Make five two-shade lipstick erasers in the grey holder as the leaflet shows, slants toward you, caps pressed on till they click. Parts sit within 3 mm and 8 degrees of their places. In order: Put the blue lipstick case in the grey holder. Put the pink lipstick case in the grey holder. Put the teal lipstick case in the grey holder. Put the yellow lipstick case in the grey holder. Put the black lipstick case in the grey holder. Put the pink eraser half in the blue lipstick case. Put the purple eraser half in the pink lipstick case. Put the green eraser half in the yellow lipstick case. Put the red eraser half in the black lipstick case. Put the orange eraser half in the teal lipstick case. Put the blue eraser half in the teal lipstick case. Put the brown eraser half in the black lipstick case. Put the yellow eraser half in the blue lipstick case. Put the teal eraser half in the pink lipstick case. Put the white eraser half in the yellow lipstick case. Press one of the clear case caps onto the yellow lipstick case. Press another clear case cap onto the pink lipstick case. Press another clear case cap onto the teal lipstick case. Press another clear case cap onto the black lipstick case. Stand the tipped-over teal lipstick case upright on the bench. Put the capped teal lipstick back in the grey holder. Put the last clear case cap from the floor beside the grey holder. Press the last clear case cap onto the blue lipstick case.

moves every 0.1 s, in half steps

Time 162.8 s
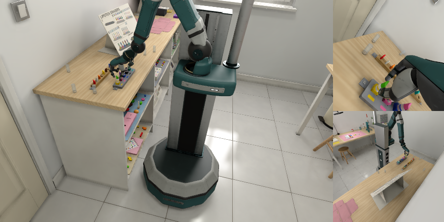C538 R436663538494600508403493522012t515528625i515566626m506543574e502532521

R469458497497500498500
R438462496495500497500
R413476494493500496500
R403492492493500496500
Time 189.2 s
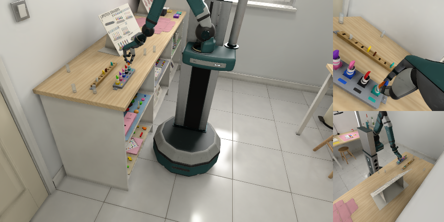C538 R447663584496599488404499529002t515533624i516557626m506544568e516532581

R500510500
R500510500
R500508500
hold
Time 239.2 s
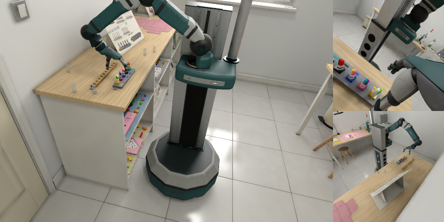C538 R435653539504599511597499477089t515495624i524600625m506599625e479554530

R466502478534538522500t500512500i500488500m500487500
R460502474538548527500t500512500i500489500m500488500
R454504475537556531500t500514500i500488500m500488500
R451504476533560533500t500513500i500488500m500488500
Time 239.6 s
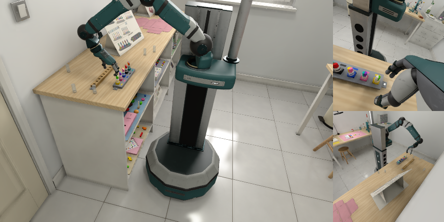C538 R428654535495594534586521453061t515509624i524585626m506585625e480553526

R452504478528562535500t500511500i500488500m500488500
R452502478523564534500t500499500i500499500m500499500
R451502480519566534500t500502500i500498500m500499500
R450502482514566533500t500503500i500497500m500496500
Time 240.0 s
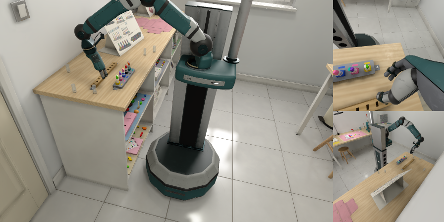C538 R416654530496582556542553426043t515518625i524575626m506576625e480553523

R451502483510566533500t500504500m500495500
R451500483505568532500t500504500m500496500
R450500485502568534500t500504499i500497499
R450500485497568534500t500502500i500499500m500499500
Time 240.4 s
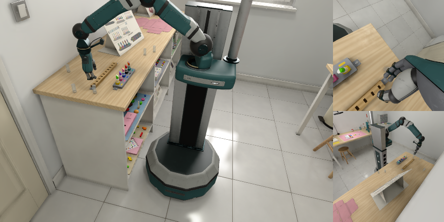C538 R406654527507580560489560421033t515523624i524570625m506571625e480553522

R452500486494568532500
R452500486489568531500t500499500
R454498487485568531500
R455498488482568531500
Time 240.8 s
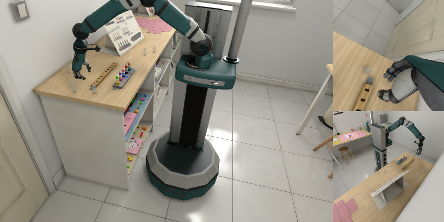C538 R396654523516586548440547435032t515523624i524570626m506571625e480553522

R455498488478566531500
R455498488475564531500
R457498489470562531500
R462500489468562532500
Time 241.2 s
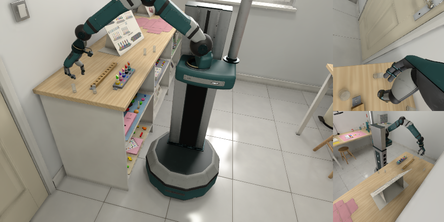C538 R387654520513596523408521467032t515523624i524570626m506571625e481552523

R465512492467556529500
R469528492470546524500
R482540495480528516500
R493542500
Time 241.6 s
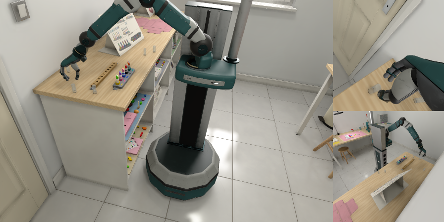C538 R380659517501600501400501497032t515523624i524570626m506571625e479554523

R499532502499502502500
hold
hold
hold
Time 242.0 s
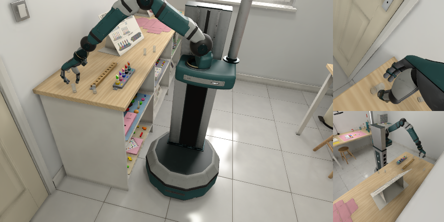C538 R379663517500600500400500498032t515523624i524570626m506571625e477556523

R503512499
R503524499
R502530501
R500526500
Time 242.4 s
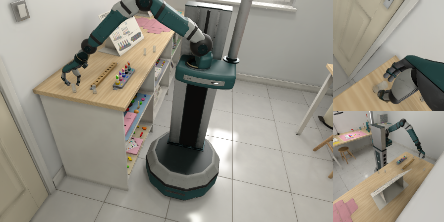C538 R380667517500600500400500498032t515523624i524570626m506571625e476558523

hold
R500504500
hold
Rt500504500i500494500m500495500
hold
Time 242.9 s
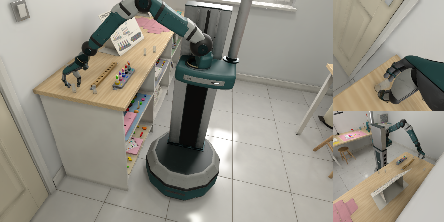C538 R380669517500600500400500498032t515523624i524570626m506570625e475559523

Rt500504500i500494500
Rt500504500i500494500m500495500
Ri500494500m500495500
Rt500503500i500494500
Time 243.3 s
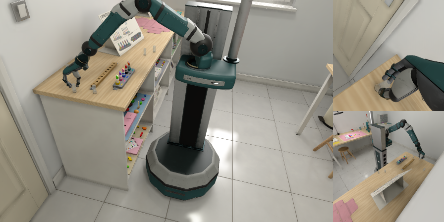C538 R380669517500600500400500498018t515528624i524561626m506563625e475559523

Rt500504500i500494499m500495500
Rt500499500i500499499m500495500
Rm500495500
Rt501509498i499495499m500498499
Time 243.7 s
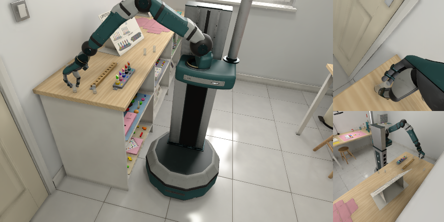C538 R380669517500600500400500498016t515527625i524558625m506559626e475559523

Rt502524493i498488497m500493496
Rt502526491i498488496m500492495
R500490500t502525491i497487495m499489494
R500470500t503526490i496486494m499488494
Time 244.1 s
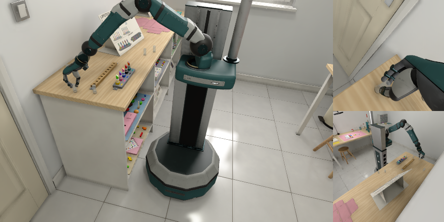C538 R380669517500600500400500498011t515532624i525557626m507560625e476559523

R500444500
R503422499t503527489i497485493m499487493
R500418500
R500432500t504528488
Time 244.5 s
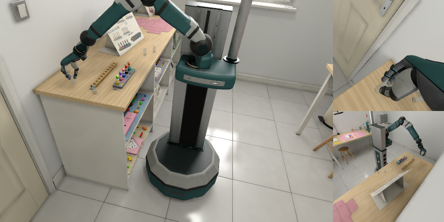C538 R380656517500600500400500498011t515532624i524557625m506559625e481551523

R500458500t504529488i496485494
R500482500m500486493
R500496500t504529487i495485493
Rt504530487i495483493m500485493
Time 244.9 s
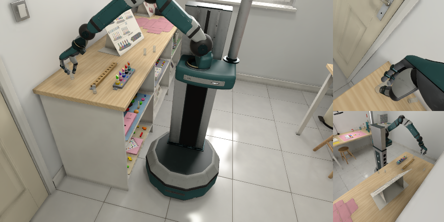C538 R380649517500600500400500498010t515532624i524557625m505559625e483549523

Ri496483492
R509500504t504531486i497481492m501485492
R525500509499502502500t504532485i497481491m501484492
R550498518499506502500
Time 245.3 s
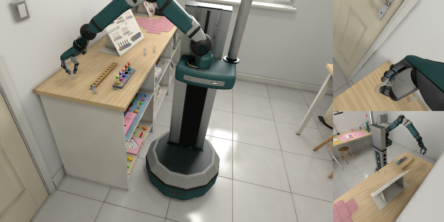C538 R382649518500600500400500498010t515533624i525556625m506559625e485547524

R575498527497508501500t504533484m499483491
R590498534498508499500i494482491
R596498536498508499500
R597498539498510499500
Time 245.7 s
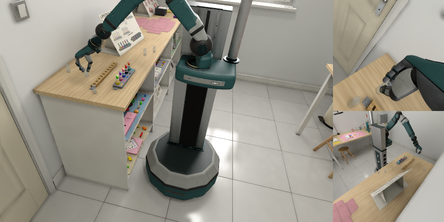C538 R400648524499600499400499504010t516533623i518558625m502559625e495538526

R597498539497512501500i502478490
R597498539497512501500t499532485
R598498537498512499500
R593500536498512499500t496532485
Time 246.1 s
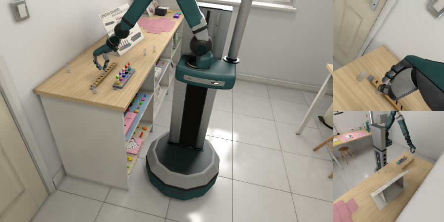C538 R420648532498600497401498513008t520534623i522556625m502557624e508530528

R589500536500512500500
R571504529500510500500t495532485i497481491
R545514519
R520518510499504497500t496531485i496484493m503483491
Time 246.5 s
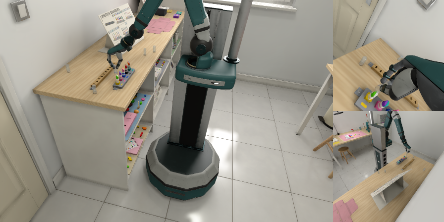C538 R435649537496600497402497520001t516537622i525546621m502562626e517526529

R506510506t498528487i495493497m503475487
Rt495516493i498500501m502474487
Rt497512495i500502501m499473487
Rm498471486
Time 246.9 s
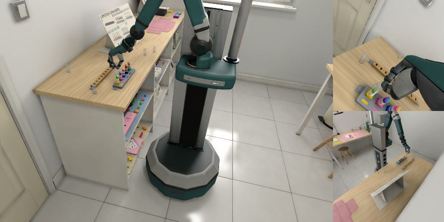C538 R436650538497600497402498521000t511540622i520539618m510568628e516526530

R506504499517482511500t502514495i501504503m495472486
R517510492546452532500t505516495i501506504m492473487
R521512490551450535500t508519493i501505503m493473486
R512512493529474521500t509524491i501504502m492471485
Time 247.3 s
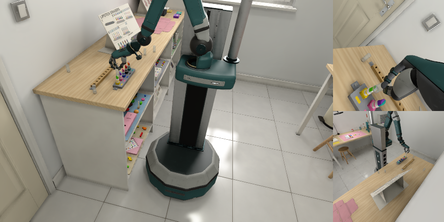C538 R438651538482597515402482498000t507537622i520539619m511566628e515527529

R502518497t510527488i500501500m495470483
R498524499t510529487i500499500m496469483
R501528498m496469482
R498534499t510532484i500498499m498474488
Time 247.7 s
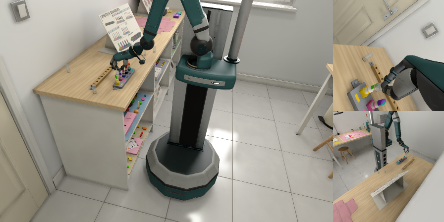C538 R438653538475595521403477490000t510537623i520539619m506565627e511528529

R494538498499500497500
R491540499
R496530500t504530485i499500499m499474487
R496530500t504529485m499475488
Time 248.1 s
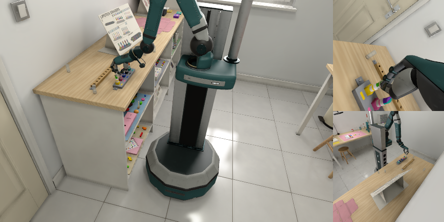C538 R439659538475594521403477489000t517540622i522541620m505565627e506531530

R494536498
R491536499i498497498
R490536501
R488536500
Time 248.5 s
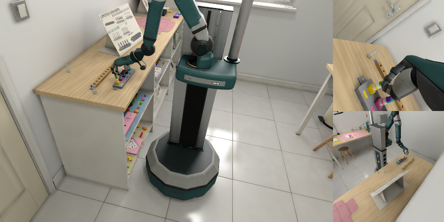C538 R439661538474594521404475489000t511539622i520540618m510568627e503533530

R490538501
R493540500
R493542500
hold
